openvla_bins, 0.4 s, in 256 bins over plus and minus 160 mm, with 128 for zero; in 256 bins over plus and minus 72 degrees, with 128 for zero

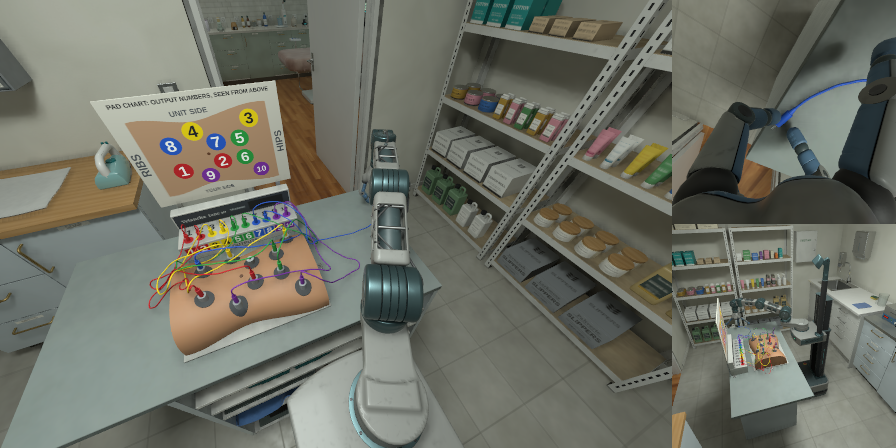R 157 -106 1024, 0 70 71, -99 10 -10, 19, tips 0 -19 157, 124 0 138, 0 19 157, -124 0 138. Base. Camera 1565, 0 -70 -71

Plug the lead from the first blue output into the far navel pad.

128 136 136 128 128 128 30 128 128 128 128 128 128 128 128 128 128 128 128 128 128 128
